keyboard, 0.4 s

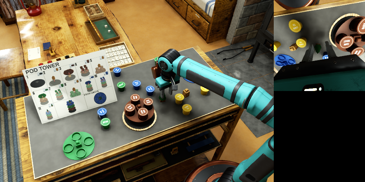R 127 952 822, 0 100 -1, -89 -1 -46, 39. Camera 1097, -2 75 66, 100 2 0

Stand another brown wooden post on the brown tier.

> d78 f22 w62 q3
